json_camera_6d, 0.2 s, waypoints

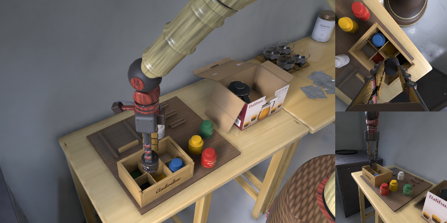R -53 117 930, 0 74 67, -9 67 -74, 34. Camera 1640, 1 -74 -67
{"arm": {"position": [-0.053, 0.117, 0.930], "rotation": [0.996, 0.061, -0.065, -0.089, 0.672, -0.736], "gripper": 0.034}}

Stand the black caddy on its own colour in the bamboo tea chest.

{"arm": {"position": [-0.069, 0.138, 0.909], "rotation": [0.987, 0.110, -0.113, -0.158, 0.661, -0.733], "gripper": 0.029}}
